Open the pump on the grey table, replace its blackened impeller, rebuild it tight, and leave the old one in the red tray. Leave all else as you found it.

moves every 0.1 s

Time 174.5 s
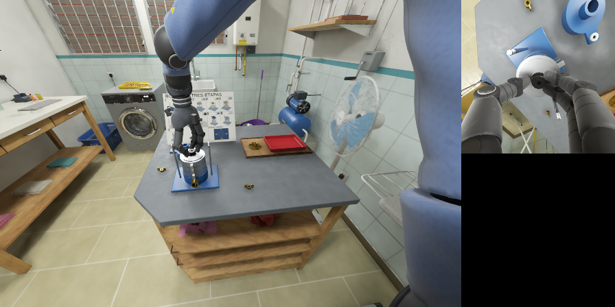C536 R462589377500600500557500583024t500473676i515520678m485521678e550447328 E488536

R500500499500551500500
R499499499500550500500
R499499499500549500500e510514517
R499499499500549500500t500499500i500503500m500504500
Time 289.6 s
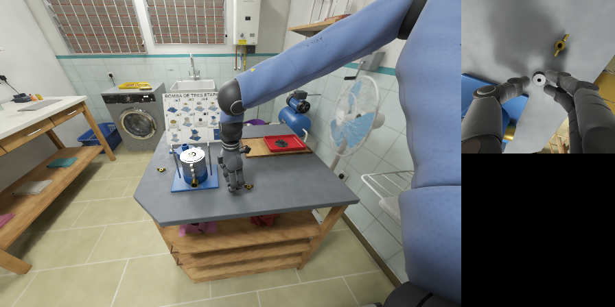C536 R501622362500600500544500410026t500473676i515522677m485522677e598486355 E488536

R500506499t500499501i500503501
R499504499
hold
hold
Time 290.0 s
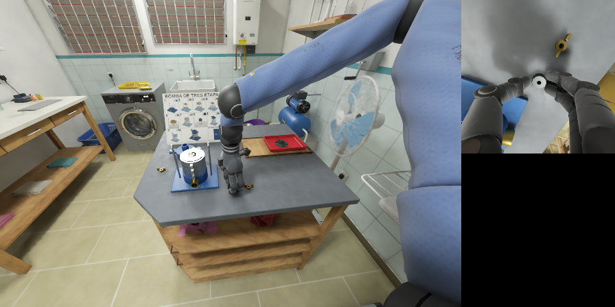C536 R501625362500600500544500410028t500474676i515524678m485524678e597487356 E488536

hold
Rt500505500i500495500m500495500
hold
Ri500495500m500495500
Rt500499500i500495500m500495500
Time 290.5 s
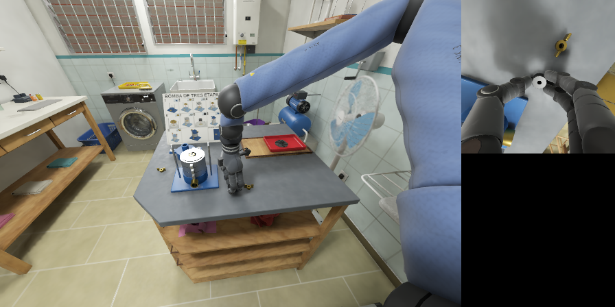C536 R501625362500600500544500410021t500477677i515521678m485521678e597487356 E488536

Rt500503499i500497499m500498499
Rt500508497i500495498m500495498
Rt500514495i500493497m500493497
Ri500492497m500492497
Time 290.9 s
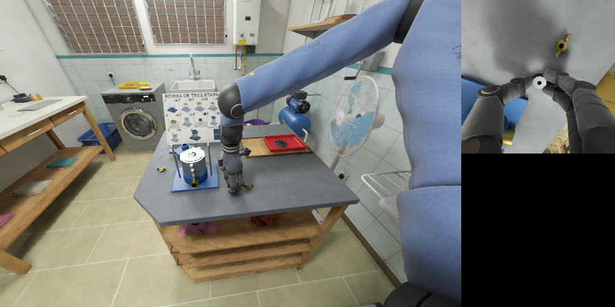C536 R501625362500600500544500410018t500479676i515519678m485519678e597487356 E488536

Rt500512496i500491497m500491497
Rm500490497
hold
hold
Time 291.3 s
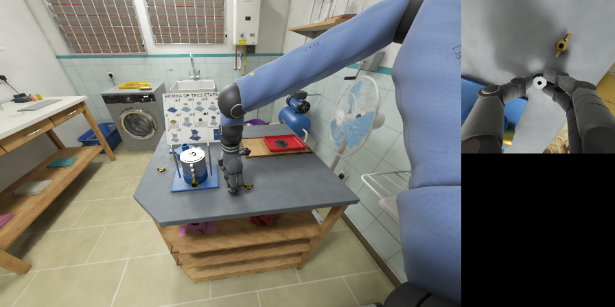C536 R501625362500600500544500410017t500479676i515519678m485519678e597487356 E488536

R500493498e503496496
R500486498e504493493
R499476499e507489490
R499466499e509484486
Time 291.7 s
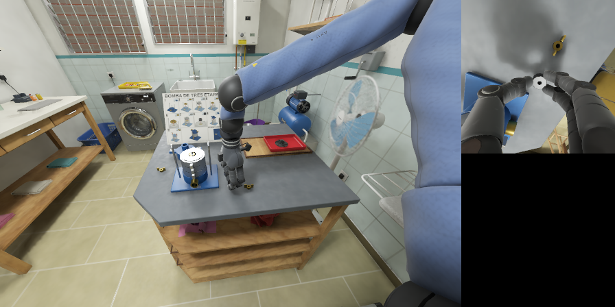C536 R501617362500600500544500410017t500479676i515519678m485519678e599484353 E488536

R499456499e510479481
R497449499500499500500e509476478
R494447501500494500500e505476478
R491448502500487499500e499476479
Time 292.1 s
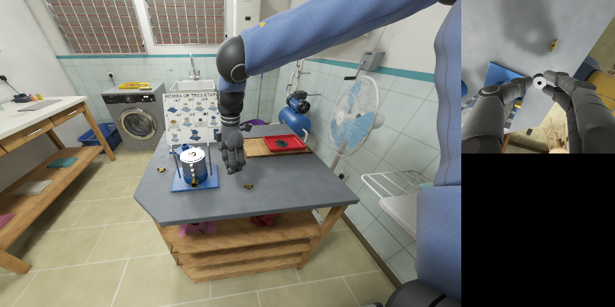C536 R500596363499600501550501413017t500479676i515519678m485519678e602473344 E488536

R486455503499477499500e492478483
R482463505500468499500e486479487
R478468507500462499500e480480490
R476472507500459499500e477482491
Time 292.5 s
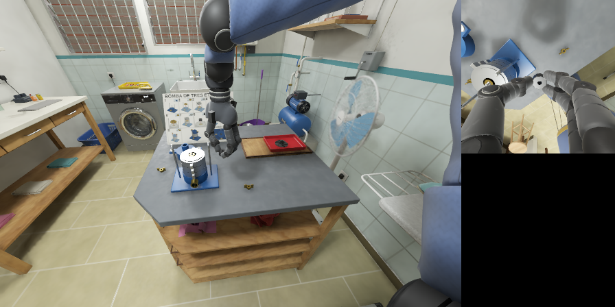C536 R492580366500600500585500447017t500479676i515519678m485519678e596463337 E488536

R474478508500457500500e476484493
R474484508500457500500e475486495
R476490507500457500500e475489496
R477494506501457500500e477491497
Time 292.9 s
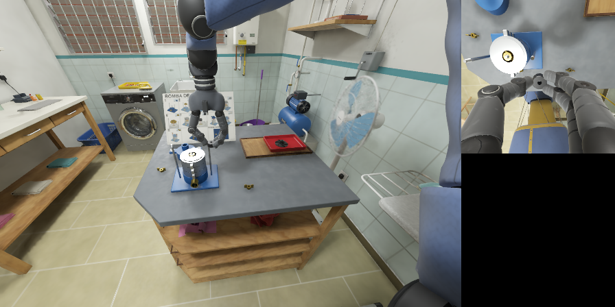C536 R482574369501600499600500510017t500479676i515519678m485519678e584456334 E488536

R477496507501457501500e477492497
R476498507500457501500
R475499507500457500500
R476500507501457500500
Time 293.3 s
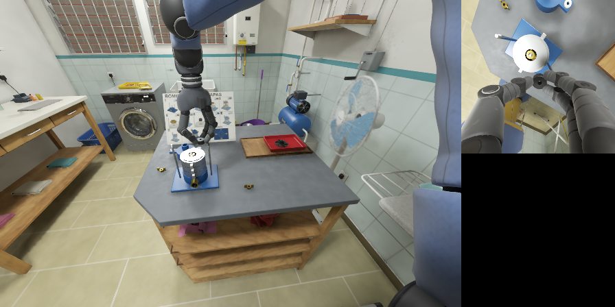C536 R471574373501600499573500568017t500479676i515519678m485519678e572452332 E488536

R476505507501458501500e473495498
R478512506500461501500
R482518505500468500500
R486521503501475500500
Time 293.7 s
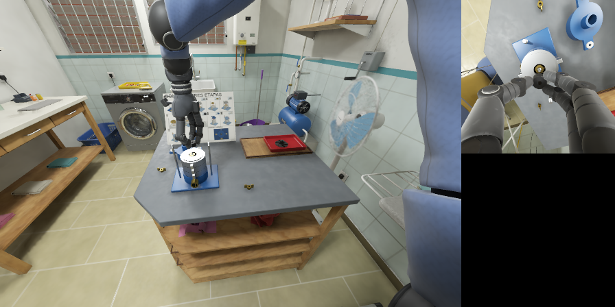C536 R463580376501600499528500596017t500479676i515519678m485519678e560451333 E488536

R492516501501486501500
R496510500
R499504499
hold
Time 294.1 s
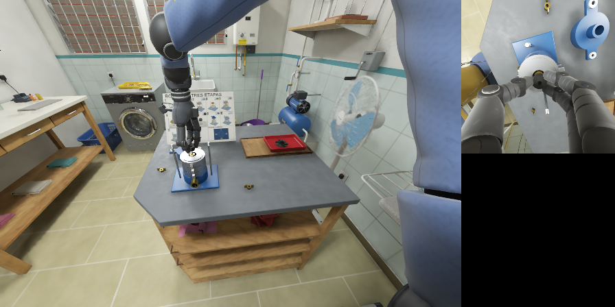C536 R462585377500600500520500598017t500479676i515519678m485519678e558453335 E488536

hold
hold
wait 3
R500502498
R500505498
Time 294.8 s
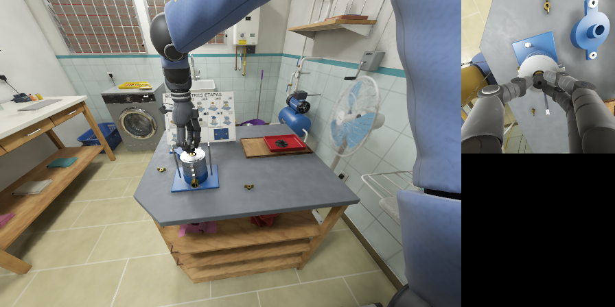C536 R462586377500600500520500598017t500479676i515519678m485519678e558453335 E488536

R500507499
R499507499
R499507498
R499505498
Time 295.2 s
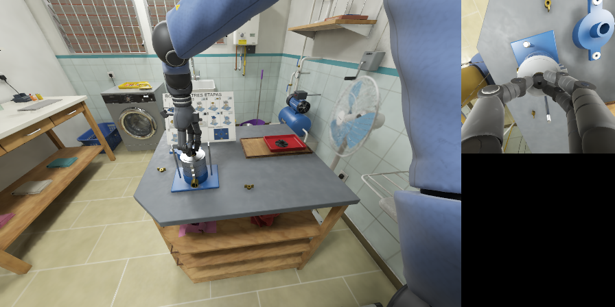C536 R462589376500600500520500598017t500480676i515519678m485519678e558455337 E488536

hold
hold
R499500499500521500500
R499500499500542500500e505512513
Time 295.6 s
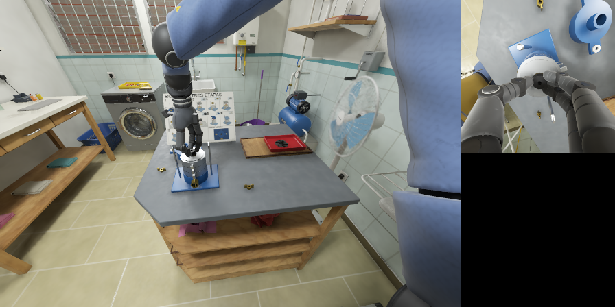C536 R462589377500600500540500592017t500479676i515519678m485519678e558456338 E488536

R499499500500550500500
R499499500500551500500
R499500500499551500500
R499499500500550500500e505515514
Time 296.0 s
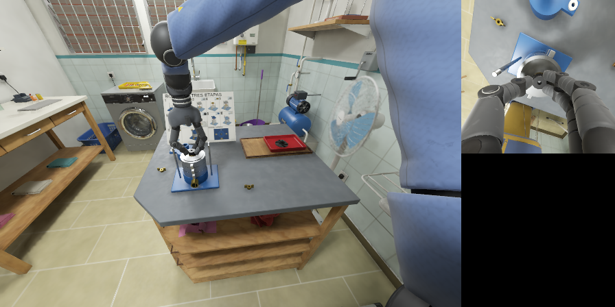C536 R461589377500600500592500538017t500479676i515518678m485519678e561462344 E488536

R499499500500551500500
R499499500500551500500e506515513
R499499500500550500500
R500499500500550500500
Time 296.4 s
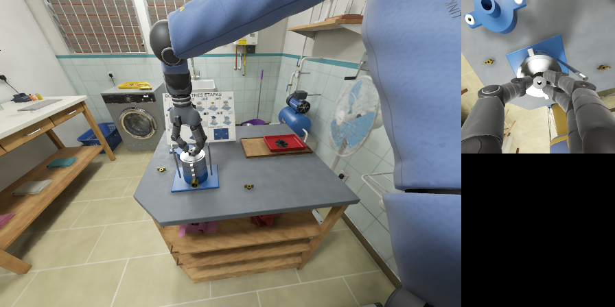C536 R461589377500600500593500464017t500479676i515518678m485519678e564468349 E488536

R500499500500550500500e506515512
R500499500500549500500
R500499500500548500500e504513510
R500499500500548500500
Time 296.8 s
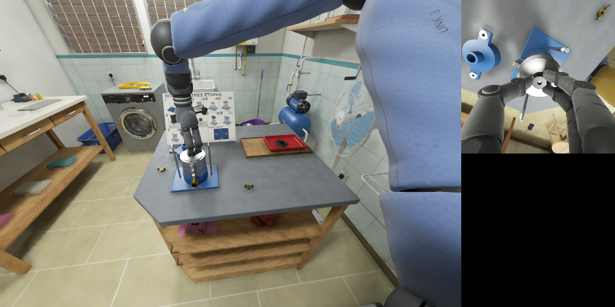C536 R462589378500600500545500411017t500479676i515518678m485519678e566474354 E488536

R500499499500548500500e504513509
R500499499500548500500t500511496i500492497m500489496
R501499499500548500500
R501499499500548500500e503512509
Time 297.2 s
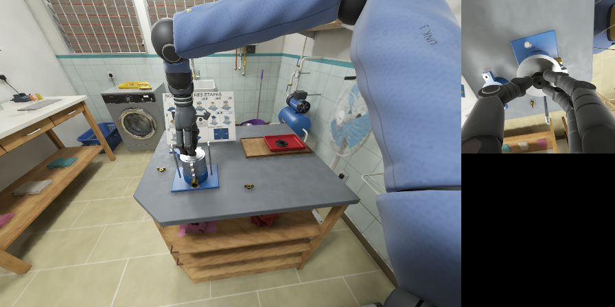C536 R462589378500600500474500403017t500479676i515518678m485519678e568479358 E488536

R500499499500548500500
R500499499500548500500e501511507
R500499498500548500500
R500499498500549500500
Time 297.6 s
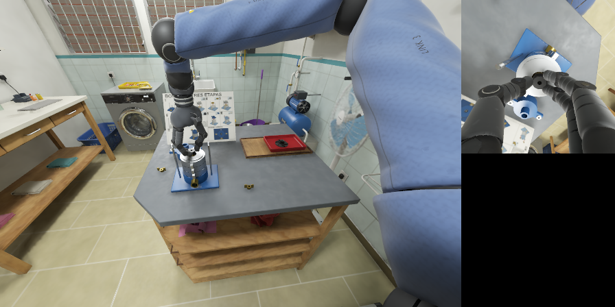C536 R463589377499600500416500445017t500479676i515519678m485519678e569484361 E488536

R500499499500548500500e501511507
R500499498500547500500
R499499498500546500500e498498499
R499499498499545500500e498492495
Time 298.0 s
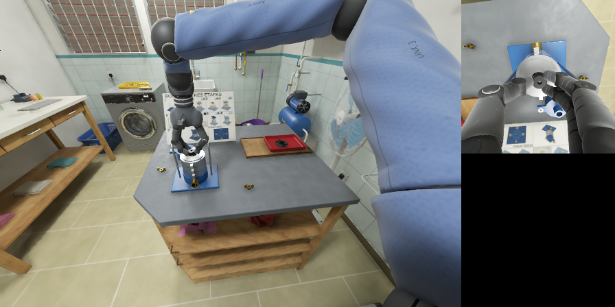C536 R463590377500600500401500512017t500480676i515519678m485519678e570486362 E488536

R499499498499546500500
R499499498500547500500e500508505
R499499499500533500500
R499499499500514500500
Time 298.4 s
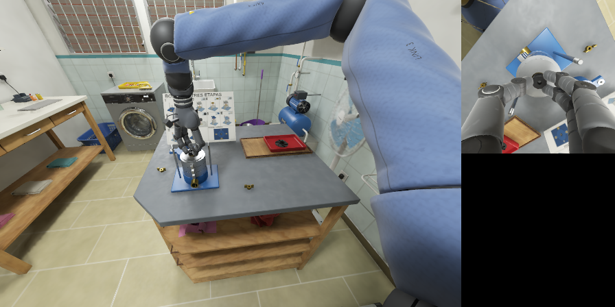C536 R462590376500600500422500563017t500479676i515519678m485518678e570487363 E488536

R500499499
hold
Ri500492498m500491497
Rt500505499i500496499m500496499e499497498
R500499499500498500500t500499500i500501500m500501500e498493495
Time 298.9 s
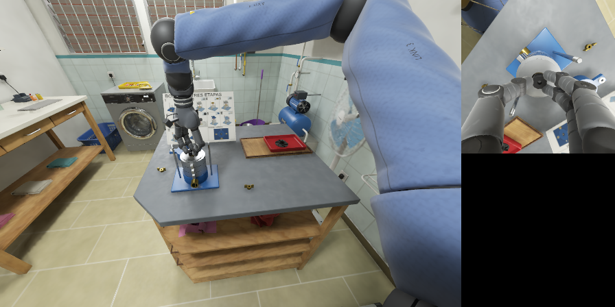C536 R463590376500600500423500564017t500479676i515519678m485519678e570486362 E488536

R500499499500497500500t500498500i500502500m500502500e498491494
R500499499500497500500t500497500i500503500m500503500e498490494
R499499499500484500500t500496500i500503500m500504500e498490494
R499499499501465500500t500497500i500503500m500503500
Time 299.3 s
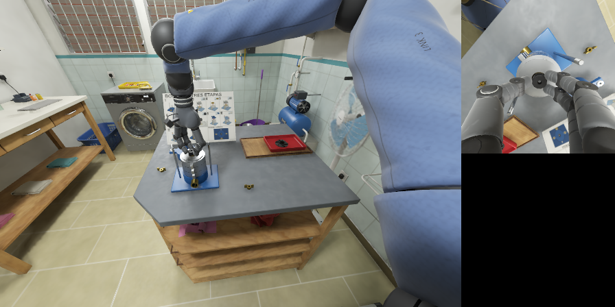C536 R463590377500600500416500555023t500476676i515522678m485522678e569482359 E488536

R499499499501455500500t500499500
R500499499500452499500m500502500e497490493
R499498499500452499500t500499500i500501500
R498498499501453500500e497489492
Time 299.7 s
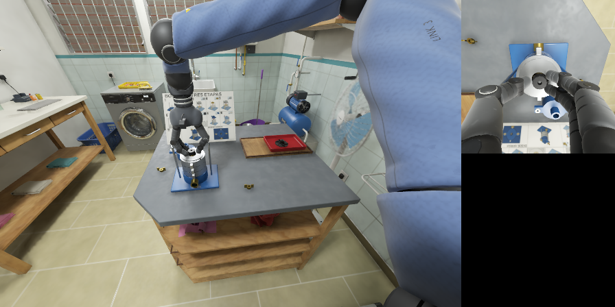C536 R463589377500600500401500487027t500475676i515524678m485524678e567477356 E488536

R499499499500453500500i500501500
R499498499500452500500e497489493
R499499500500452500500
R499499499501454500500e499497498
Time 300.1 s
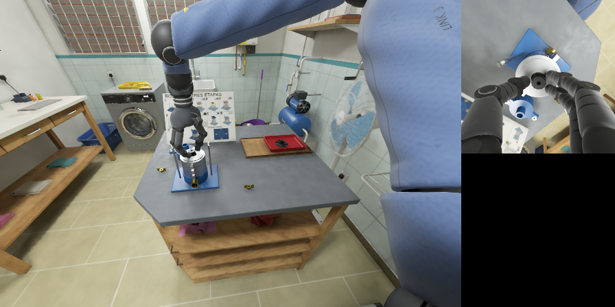C536 R463590377500600500434500425029t500474676i515525678m485525678e566472353 E488536

R499499499501455500500
R499499499500455500500
R498498499500452500500e495489491
R498499499500450500500
